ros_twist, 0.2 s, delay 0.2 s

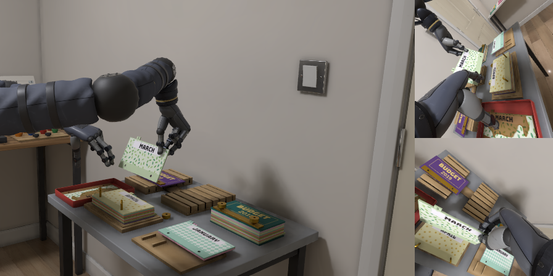R 597 -94 190, -38 -5 -92, 91 17 -39, 0, tips 14 41 124, 24 52 125, 6 54 125, -10 43 56, -22 42 51. L 452 82 124, 27 -5 -96, -58 79 -20, 96, tips 15 12 123, 24 -106 124, 6 -107 126, -10 -41 64, -21 -40 59. Base. Camera 104 -1150 482, 50 84 -21, 86 -51 4

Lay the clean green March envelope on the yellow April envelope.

right_twist: {linear: {x: 0.000, y: 0.000, z: 0.000}, angular: {x: 0.00, y: 0.00, z: 0.00}}
right_gripper: {position: 0.000}
right_thumb: {thumb_x: 0.000, thumb_y: 0.000, thumb_z: 0.000}
right_index: {index_x: 0.000, index_y: 0.000, index_z: 0.000}
right_middle: {middle_x: 0.000, middle_y: 0.000, middle_z: 0.000}
right_ring: {ring_x: 0.000, ring_y: 0.000, ring_z: 0.000}
right_little: {little_x: 0.000, little_y: 0.000, little_z: 0.000}
left_twist: {linear: {x: 0.043, y: -0.154, z: 0.068}, angular: {x: -0.60, y: -0.88, z: 0.92}}
left_gripper: {position: 0.096}
left_thumb: {thumb_x: 0.000, thumb_y: 0.000, thumb_z: 0.000}
left_index: {index_x: 0.000, index_y: 0.000, index_z: 0.000}
left_middle: {middle_x: 0.000, middle_y: 0.000, middle_z: 0.000}
left_ring: {ring_x: 0.000, ring_y: 0.000, ring_z: 0.000}
left_little: {little_x: 0.000, little_y: 0.000, little_z: 0.000}
cmd_vel: {linear: {x: 0.000, y: 0.000}, angular: {z: 0.00}}
